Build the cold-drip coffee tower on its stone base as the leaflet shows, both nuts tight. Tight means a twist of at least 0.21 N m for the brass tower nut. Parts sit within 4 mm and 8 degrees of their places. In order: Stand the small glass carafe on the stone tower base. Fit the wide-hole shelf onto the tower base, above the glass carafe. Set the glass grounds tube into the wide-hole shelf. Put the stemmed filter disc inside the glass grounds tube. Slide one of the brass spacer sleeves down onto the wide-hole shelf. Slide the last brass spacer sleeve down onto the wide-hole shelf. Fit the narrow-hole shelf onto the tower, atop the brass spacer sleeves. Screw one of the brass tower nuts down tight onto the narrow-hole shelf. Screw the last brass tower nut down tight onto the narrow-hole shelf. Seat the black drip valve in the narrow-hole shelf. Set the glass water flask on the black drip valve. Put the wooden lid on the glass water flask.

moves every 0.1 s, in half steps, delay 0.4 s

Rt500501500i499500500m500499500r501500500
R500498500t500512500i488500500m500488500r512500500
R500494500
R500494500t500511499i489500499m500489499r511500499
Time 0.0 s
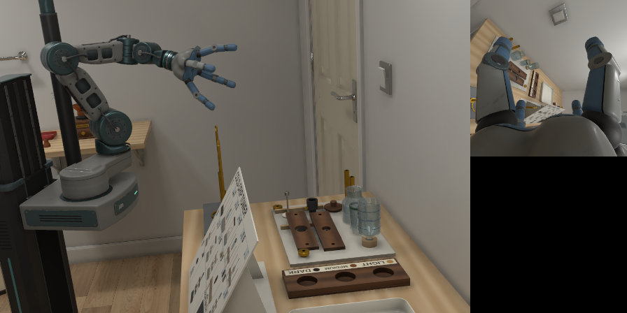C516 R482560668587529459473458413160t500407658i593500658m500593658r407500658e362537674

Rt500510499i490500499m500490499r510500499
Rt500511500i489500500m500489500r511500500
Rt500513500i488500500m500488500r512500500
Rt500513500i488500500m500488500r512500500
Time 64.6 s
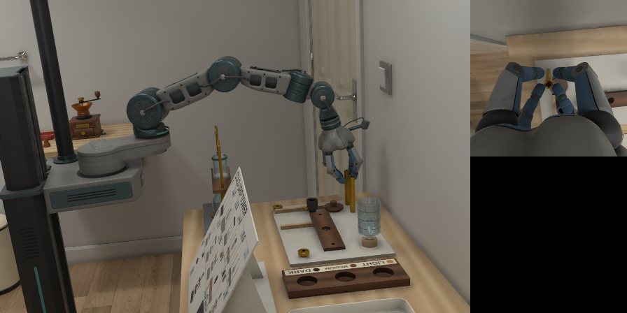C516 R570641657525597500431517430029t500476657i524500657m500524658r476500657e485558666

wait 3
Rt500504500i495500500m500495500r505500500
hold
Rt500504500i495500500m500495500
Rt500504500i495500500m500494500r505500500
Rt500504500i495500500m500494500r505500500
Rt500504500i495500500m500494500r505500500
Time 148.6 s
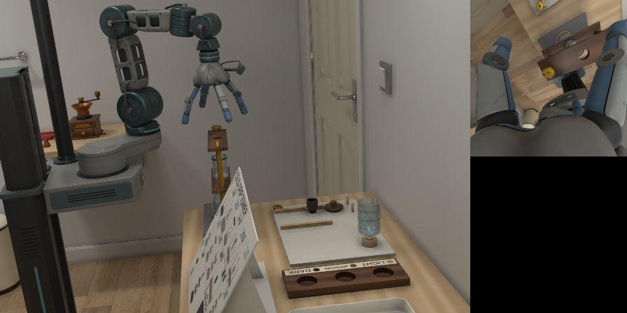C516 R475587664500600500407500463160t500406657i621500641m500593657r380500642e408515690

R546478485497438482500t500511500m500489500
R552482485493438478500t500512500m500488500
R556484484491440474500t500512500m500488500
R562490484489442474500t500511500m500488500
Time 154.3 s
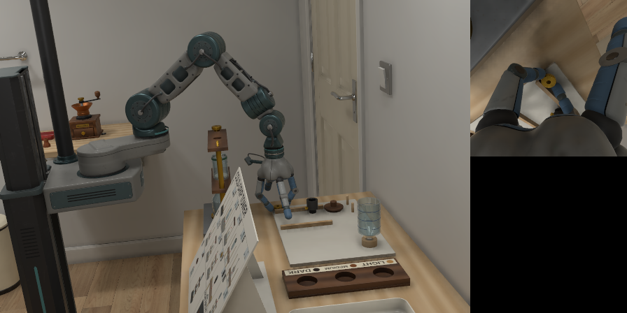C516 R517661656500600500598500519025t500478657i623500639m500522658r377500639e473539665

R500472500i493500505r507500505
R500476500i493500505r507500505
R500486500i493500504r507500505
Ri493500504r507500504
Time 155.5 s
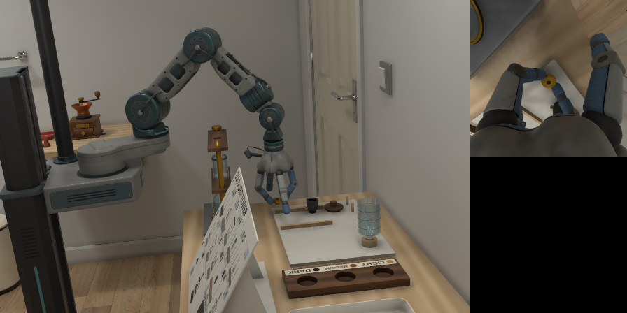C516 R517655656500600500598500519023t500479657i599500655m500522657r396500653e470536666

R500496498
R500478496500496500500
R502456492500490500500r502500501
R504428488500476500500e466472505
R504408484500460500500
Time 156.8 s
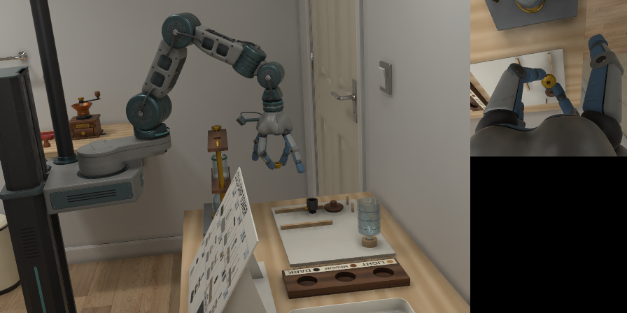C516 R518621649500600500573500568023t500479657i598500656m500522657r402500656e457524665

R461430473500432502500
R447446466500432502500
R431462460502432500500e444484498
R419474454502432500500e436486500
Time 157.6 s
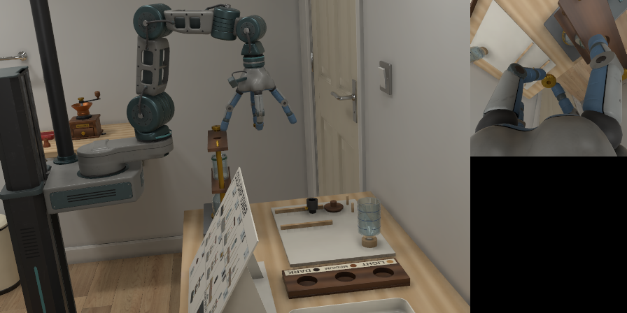C516 R504589637500600501484499599023t500479657i598500656m500522657r402500656e438516662

R435504460500464502500
R453508471500480502500t500509496m500482491r501500500
R476514485500490502500
R492516494
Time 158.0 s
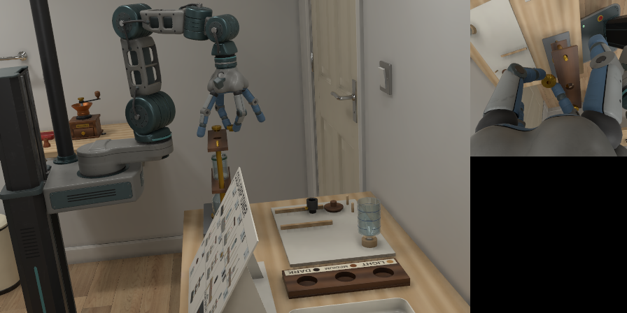C516 R486587626501600500442500581023t500479657i598500656m500522657r402500656e424515662

R500512498
R500504500498502500500
hold
hold
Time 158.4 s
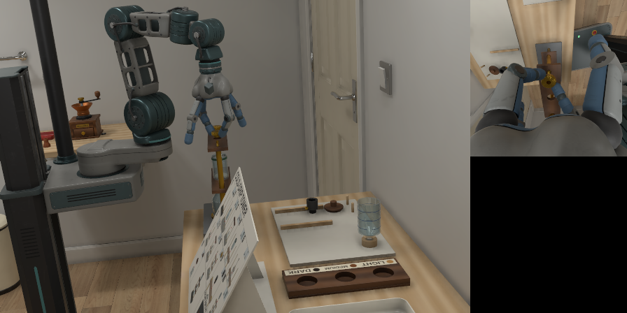C516 R477589621500600501431500572023t500479657i598500656m500521657r403500656e418515662

hold
hold
hold
R500502500
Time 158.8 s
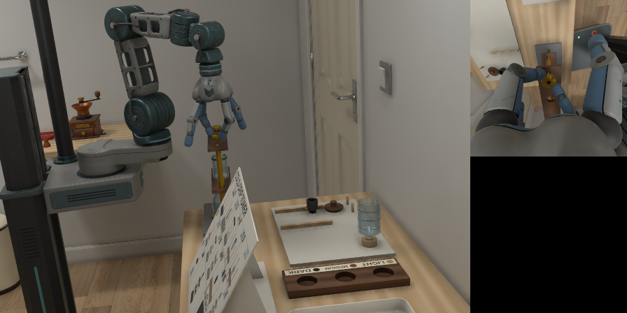C516 R477590621500600500431500573023t500479657i598500656m500521657r403500656e418515662

R500504502
hold
hold
hold
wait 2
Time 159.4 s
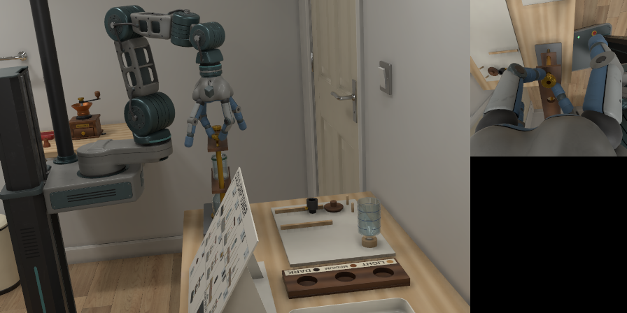C516 R477591621500600500431500573023t500479657i598500656m500521657r403500656e418515662

R500502500
R500508500
R500512500
R500514500
R500514500
R500512500
R500506500
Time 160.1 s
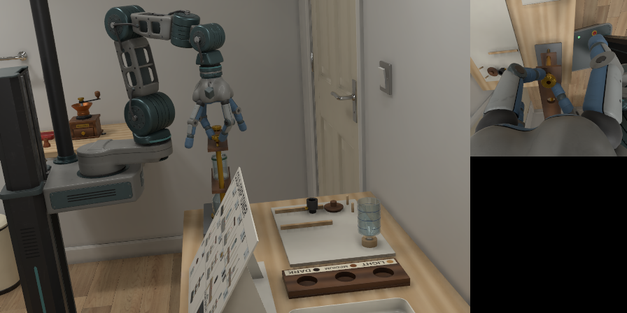C516 R477592621500600500431500573023t500479657i598500656m500521657r403500656e418515662

hold
hold
hold
hold
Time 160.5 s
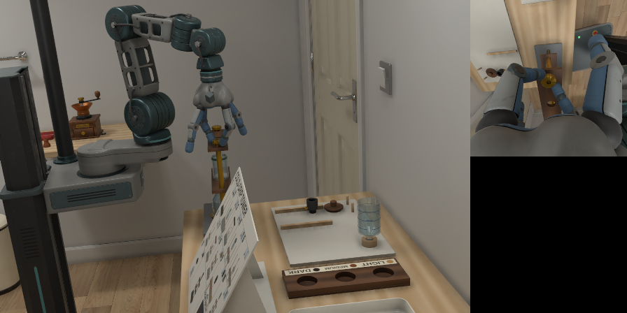C516 R477595621500600500431500573023t500479657i598500656m500521657r403500656e419515661

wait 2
R500502500500544500500t500513494m500477487
R500502500500588500500t500514494m500476487
R502500500500610500500m500476486
R502500500500612500500
R500502500500612500500e517498519
R500502500500612500500
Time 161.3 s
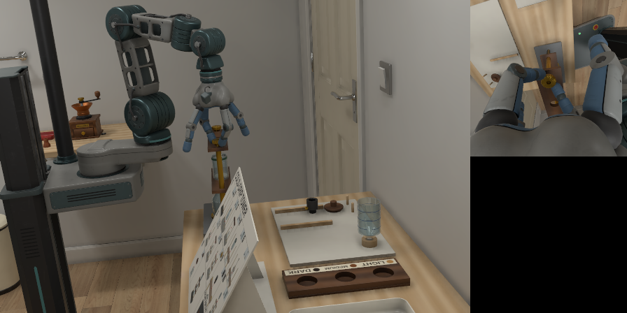C516 R477595621500600500447500585023t500479657i598500656m500521657r403500656e419515662

R502500500500612500500
R502500500500610502500
R500502500500610502500
R500502500500612500500
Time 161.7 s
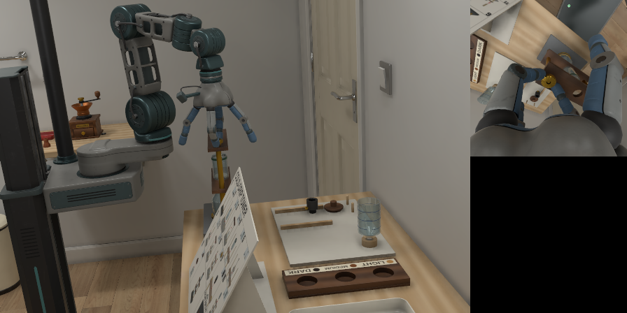C516 R477595621500600500525500597023t500479657i598500656m500521657r403500656e422515665

R500500500500612500500
R500500500500612500500
R500502500500612500500
R500502500500610500500
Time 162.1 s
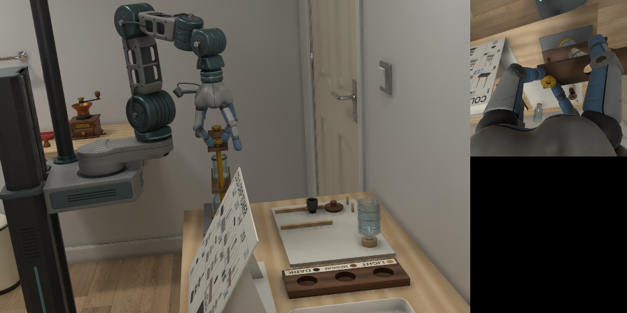C516 R477595621500600500587500549022t500479657i598500656m500520656r403500656e424515667

R500502500500610500500
R500502500500612500500
R500500500500612500500
R500500500500612500500
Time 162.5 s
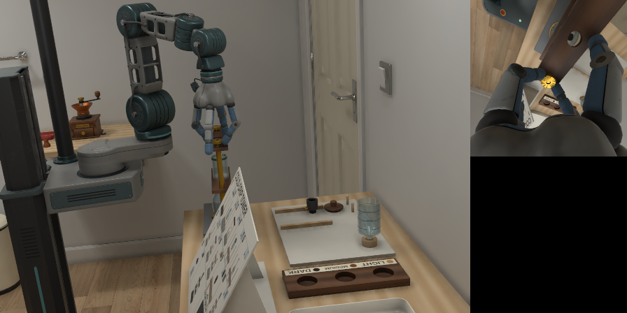C516 R477595621500600500596500471022t500479657i598500656m500520656r403500656e425514669

R500502500500612500500
R500502502500610500500t500515492m500477487
R500502502498610500500
R502500502498612500500
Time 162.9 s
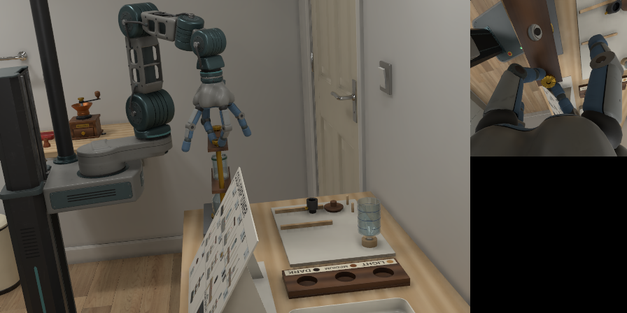C516 R477595621500600501546501411023t500479657i598500656m500520656r403500656e427514669

R502500500500612500500
R500502500500612500500
R500500500500610500500
R500500500500612500500
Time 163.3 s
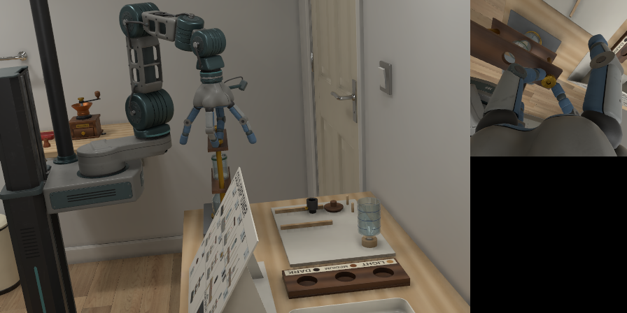C516 R477595621500600500468500405022t500480656i598500656m500521657r403500656e427514670

R500502500500612500500
R500500500500612500500
R500500500500610500500
R500502500500604500500
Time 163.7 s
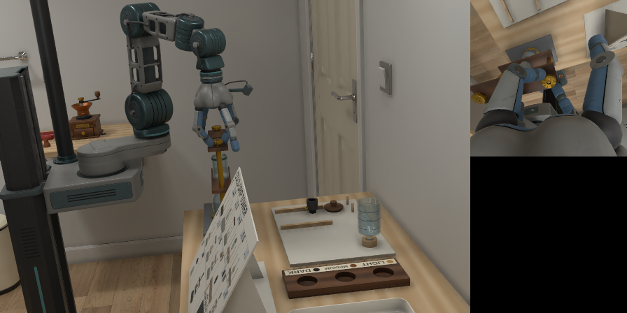C516 R477595621500600500409500458022t500480656i598500656m500521657r403500656e427515671

R502500500500566500500
R502500500500526500500
hold
hold
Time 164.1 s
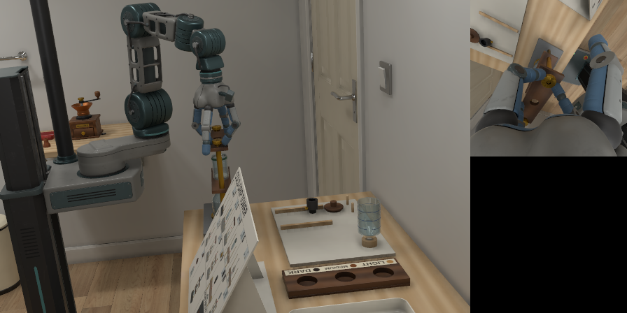C516 R477595621500600501407500536022t500480656i598500656m500521657r403500656e428515671

Rt500510496m500482491
Rt500503498m500494497
Rt500499500m500501500
R500502500t500497500m500503500
Rt500495500m500505500
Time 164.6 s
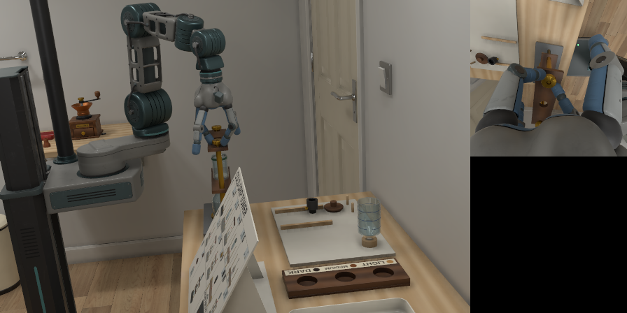C516 R477595621501600500416500554023t500479657i598500656m500521657r403500656e428515671

Rt500492500i512500493m500507500r487500493
Ri515500491r482500489
Rt500496501i519500488r480500488
Ri516500489r484500489
R500498500t500499501i511500492r490500492
R500496500i508500494r494500495
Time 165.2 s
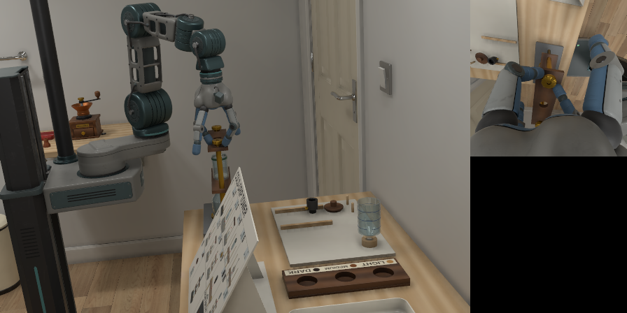C516 R477595621501600500416500554033t500474656i599500655m500526657r401500655e428515671

R500492500
R500490500r498500498
R500492500i501500499
Rr499500499
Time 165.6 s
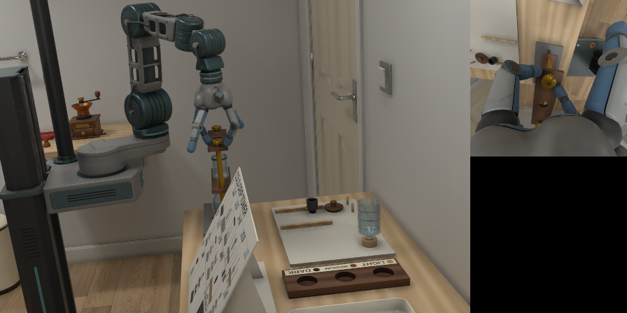C516 R477595621501600500416500554041t500470657i619500642m500530657r380500642e428515671

hold
hold
Rt500497501i499500501m500503502r501500501
Rt500482505i492500507m500518506r508500507
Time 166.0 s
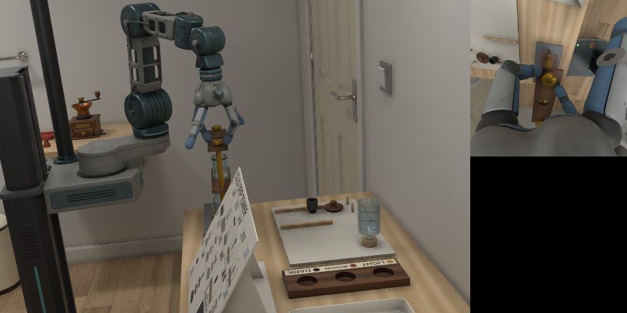C516 R477593621501600500416500554042t500470658i624500638m500530657r377500639e428515672

Rt500462505i481500514m500541506r519500514
Rt500448500i474500517m500555500r526500516
Rt500454495i476500513m500548495r523500513
Rr515500507
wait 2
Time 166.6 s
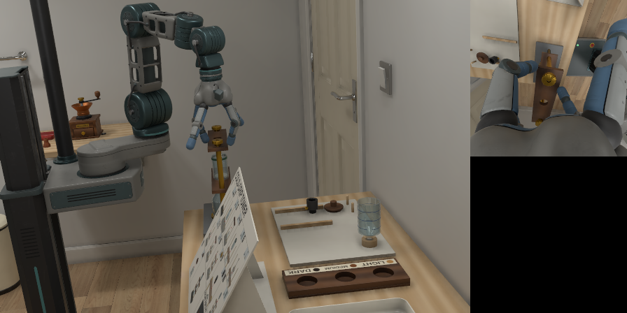C516 R477593621501600500416500554075t500452662i617500644m500546663r383500644e428515672

hold
Rt500512500i487500501m500489500r513500501
hold
Rt500511500i488500500m500489500r512500500
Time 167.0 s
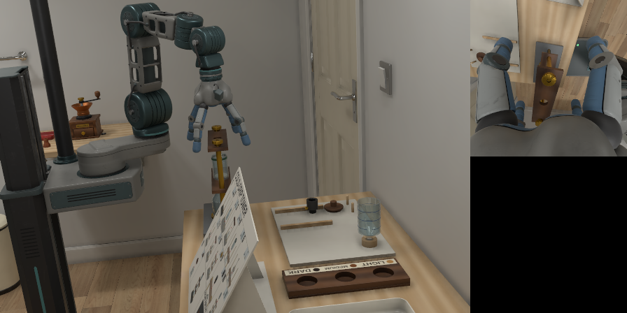C516 R477593621501600500416500554160t500407658i594500657m500592658r405500657e428515672

Rt500510499i490500499m500491499r510500499
Rt500511499i490500499m500490499r510500499
Rt500511500i489500500m500490500r511500500
Rt500512500i488500500m500489500r511500500
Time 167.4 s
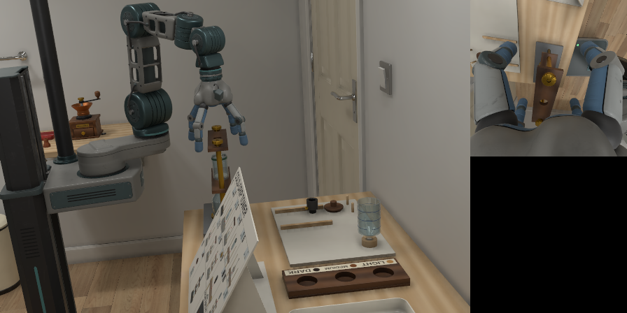C516 R477593621501600500416500554147t500418658i583500658m500584658r417500658e428515672

Rt500513500i488500500m500489500r512500500
Rt500512500i489500500m500489500r511500500
Rt500512500i488500500m500489500r512500500
Rt500512500i488500500m500489500r512500500
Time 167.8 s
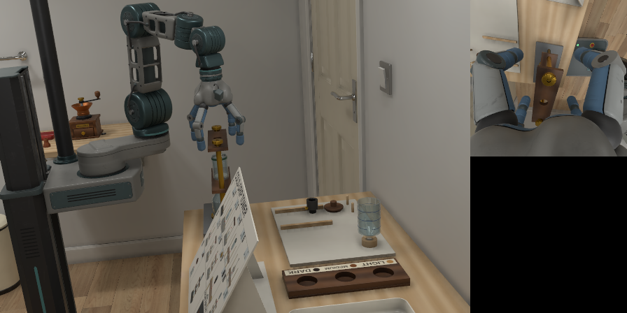C516 R477593621501600500416500554124t500430657i571500658m500573658r428500658e428515672

Rt500512500i488500500m500489500r512500500
Rt500512500i488500500m500488500r512500500
Rt500512500i488500500m500488500r512500500
Rt500512500i488500500m500488500r512500500
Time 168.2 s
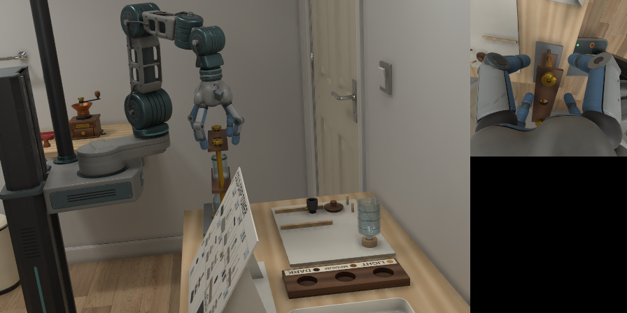C516 R477593621501600500416500554096t500445658i558500658m500560658r442500658e428515672

Rt500512500i487500500m500487500r513500500
Rt500507500i487500500m500487500r513500500
Rt500505500i493500500m500487500r511500500
Rt500503500i494500500m500494500r506500500
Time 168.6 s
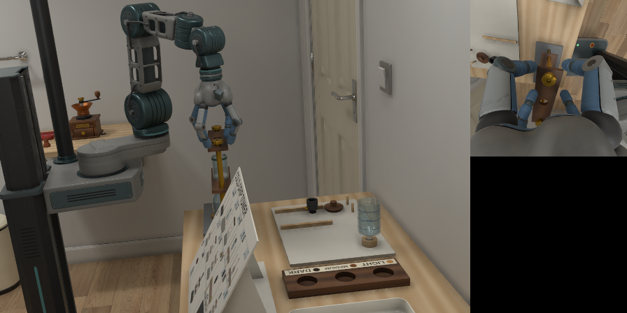C516 R477593621501600500416500554068t500460658i544500658m500547658r455500658e428515672

Rt500501500i499500500m500497500r501500500
Rt500505498i491500497m500493497r507500497
Rt500501499i498500499m500498499r502500499
R500500500500476500500t500506498i491500497m500491497r509500497
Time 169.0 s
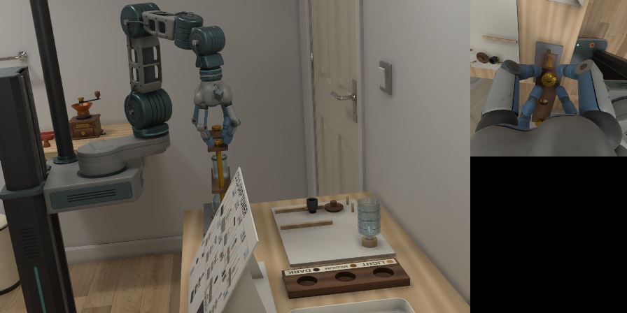C516 R477593621501600500416500554044t500470658i531500658m500532658r469500658e428515672

R500500500500432500500t500509496i487500494m500485494r514500494
R500500500500400500500t500513494i480500490m500479490r521500490
R500500500500388500500t500495502i506500502m500505502r494500502
R502502500500386500500t500491505i511500505m500511505r488500505
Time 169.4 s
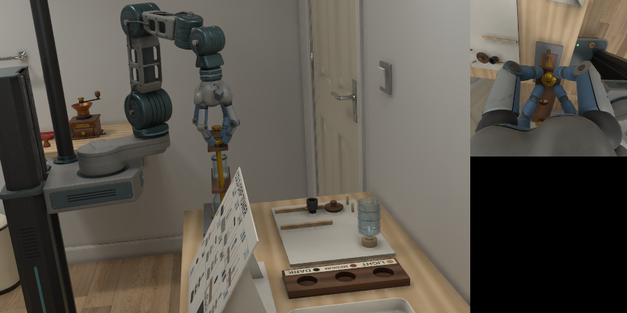C516 R477593621501600500415500552036t500473656i526500656m500528657r473500656e428515672

R502504500500386500500t500487506i516500507m500516507r483500507
R500504500500386500500t500495502m500513505
R498500500500386498500t500499500i502500501m500503501r498500501
R500500500500386500500t500502499i498500499m500499499e502500500
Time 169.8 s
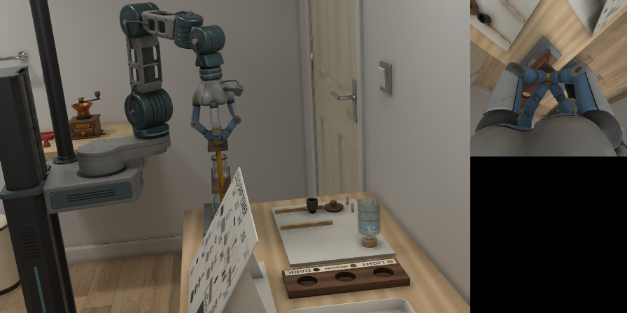C516 R477593621500600500401500485019t500479654i518500653m500517652r483500653e427515671

R500500498500386500500m500497499r503500499
R500500500500386500500
R500500500502386500500
R500500500502386500500m500499500
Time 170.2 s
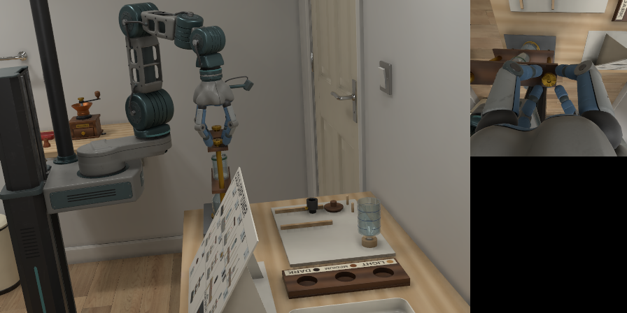C516 R477594621500600500444500417042t500471658i530500658m500531659r469500658e427514671

R500500500500386500500
R500500500500386500500
R500500500500388500500
R500500500500388500500
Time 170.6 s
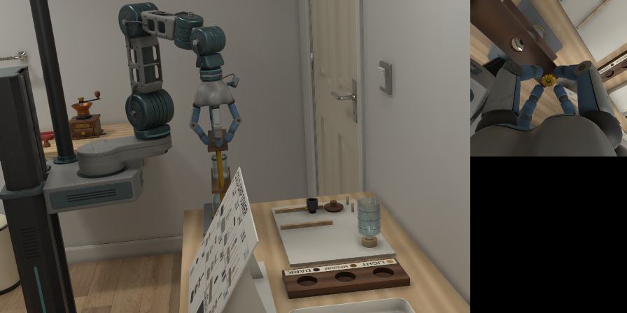C516 R477594621500600501522501403038t500472657i528500657m500529658r472500658e427514670

R500500500500386500500
R500500500500386500500e498502498
R500500500500386500500
R500500500500386500500
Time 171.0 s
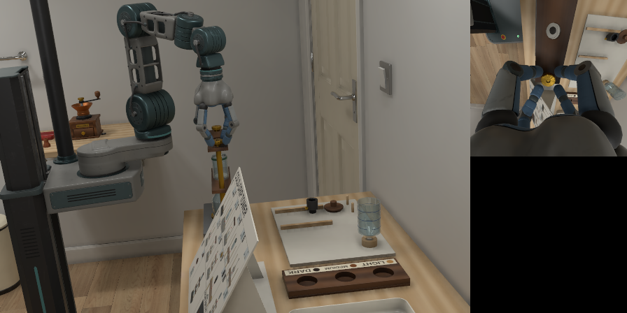C516 R477594621500600500586500450037t500472657i528500657m500528658r472500657e426514669

R500500500500386500500
R500500500502388500500
R500500500500388500500
R500500500500386498500
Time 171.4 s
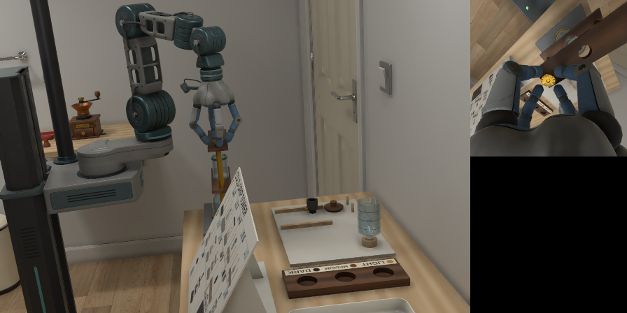C516 R477594621500600500596500529037t500472657i528500657m500528658r472500657e425515668

R500500500500386498500
R500500500500386500500e494500490
R500500500500386500500
R500500500500410500500
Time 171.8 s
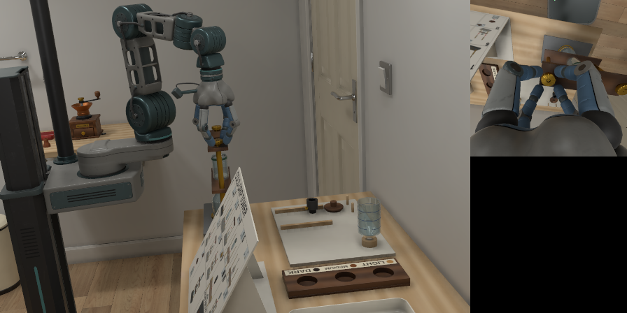C516 R477594621500600500544500590037t500472657i528500657m500528658r472500657e423515666

R500500500500454500500
R500500500
hold
hold
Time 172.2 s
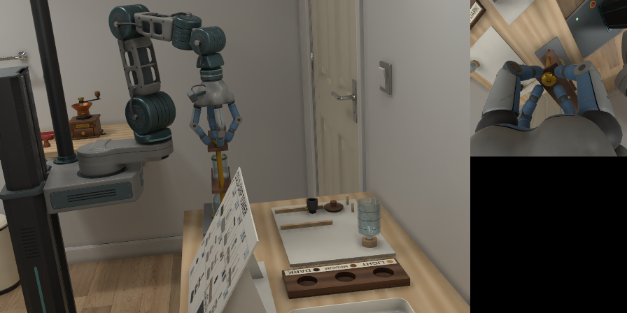C516 R477594621500600500466500594037t500472657i528500657m500528658r472500657e421515664

R500502498t500505500i495500500m500495500r505500500
R500504500
R500504500t500505500m500495500r505500500
R500504500500508500500t500505500i495500500m500495500r505500500
R500502500500546500500t500505500i495500500m500495500r505500500
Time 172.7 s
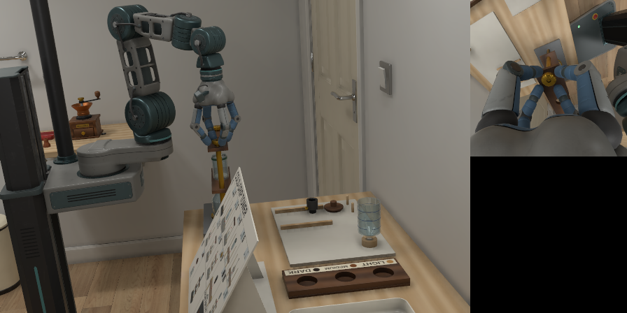C516 R477594621500600500455500589037t500472657i528500657m500528658r472500657e420515663

R500500500500586500500t500499500i498500500m500499500r505500500
R500500502500608500500t500503498i495500498m500494497r505500498
R500502500500614500500t500509495i486500493m500485492r513500493
R500500500500614500500t500516493i478500488m500477488r521500488
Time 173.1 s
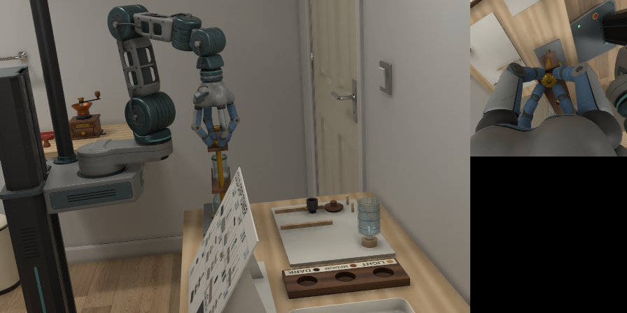C516 R477594621500600500457500590026t500478657i524500657m500523658r477500657e420515663

R500500500500614502500t500516492i476500487m500476487r523500487
R500500500500614502500
R500498502500614500500
R500498502500614500500
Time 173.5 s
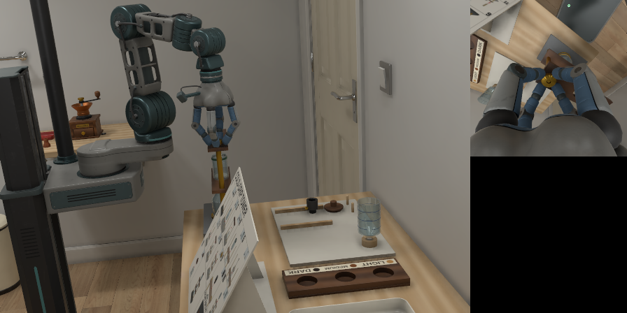C516 R477595621500600500525500597024t500479657i522500658m500521657r479500658e422515665

R500500502500614500500
R500500500500614502500
R500498500500612500500
R502498502500614500500
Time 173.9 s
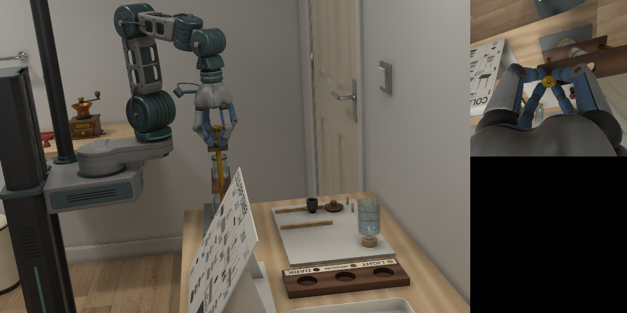C516 R477595621500600500588500547022t500480657i521500657m500521657r480500657e424515667

R502500500500614500500
R502500500500614500500
R502498500500614500500
R502498500500614500500
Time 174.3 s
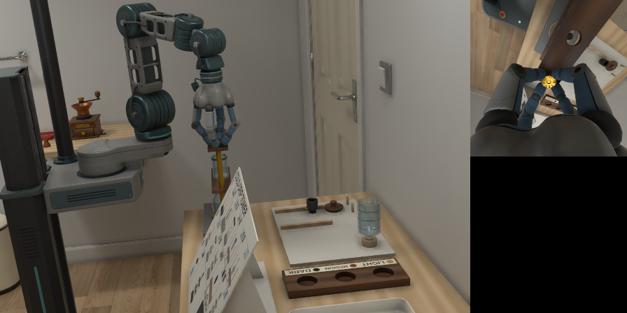C516 R477595621500600500595500468022t500480657i521500657m500521657r480500657e425514669

R502500500500612500500
R502500500500612500500
R502500500500614500500
R502500500500614500500
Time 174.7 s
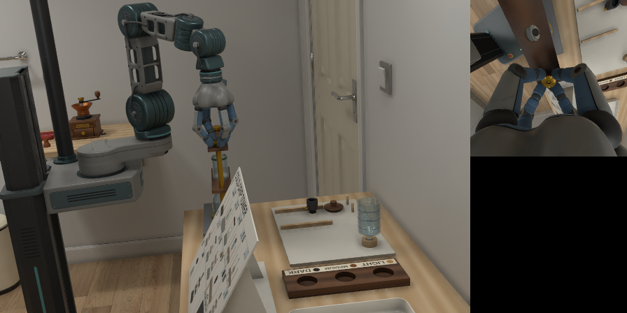C516 R477595621500600500541500409022t500480657i521500657m500521657r480500657e426514670

R502500500500614500500
R502500500500614500500
R502500500500614500500
R502500500500614500500
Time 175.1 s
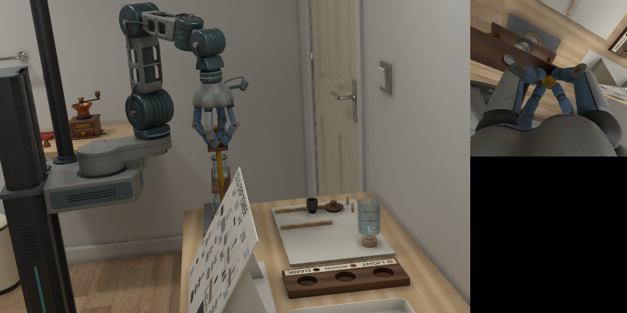C516 R477595621500600501462501408022t500480657i521500657m500521657r480500657e427515670

R500500500500614500500
R500500500500614502500
R500500500500606502500
R500500500500568500500
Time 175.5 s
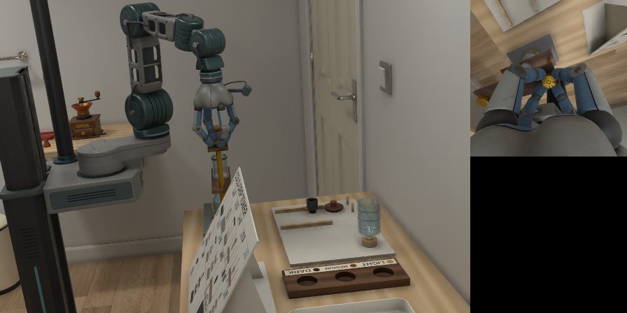C516 R477595621500600501406500465022t500480657i521500657m500521657r480500657e427515671

hold
R500498500500504500500
hold
hold
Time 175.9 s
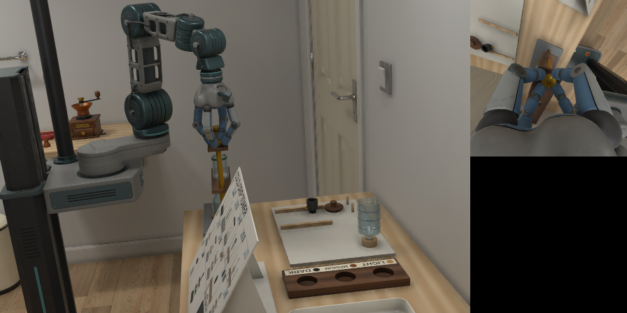C516 R477595621500600501410500543022t500480657i521500657m500521657r480500657e428515671

Ri477499487r523499487
hold
hold
hold
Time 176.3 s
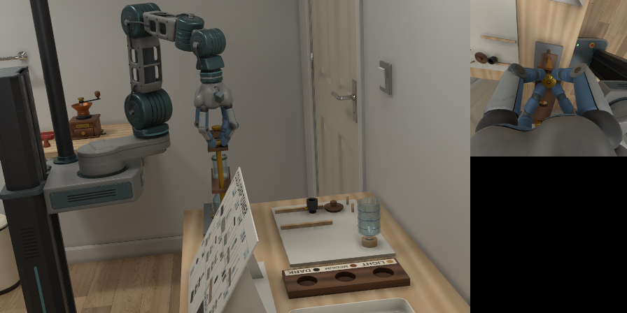C516 R477595621500600501415500553022t500480657i521500657m500521657r480500657e428515671

R500496500t500507496i488499494m500488494r512499494
R500496500500494500500t500500499i501500500m500499500r501500500
R500496500500456500500t500498500i502500500m500502500r498500500
R500496500500412500500t500496500i504500500m500504500r496500500
R500498500500390498500t500495500i505500499m500505499r494500499
R500500500500388498500t500494501i505500500m500505500r493500500
R500500500500386500500t500497501i503500500r496500500
R500498500500386500500m500502500
